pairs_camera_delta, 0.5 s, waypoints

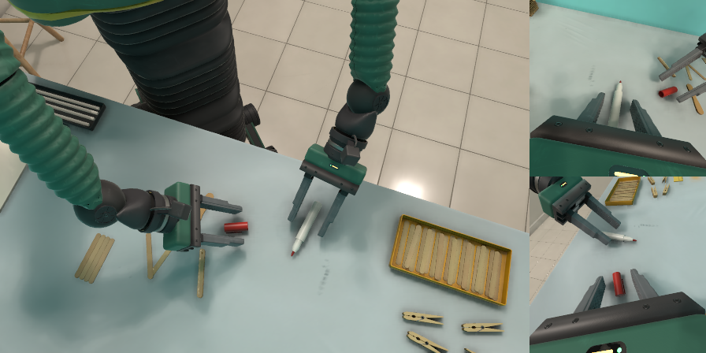R -58 96 737, 72 21 66, 8 92 -38, 54. L 85 89 742, -35 87 35, -88 -43 18, 54. Camera 747, -1 -38 -92

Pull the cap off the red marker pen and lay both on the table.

R: position x=-36 y=-47 z=-46 rotation rx=+0.0 ry=+0.0 rz=+0.1 grip=+17 | L: position x=-1 y=-66 z=-37 rotation rx=+0.0 ry=+0.0 rz=-0.1 grip=+17
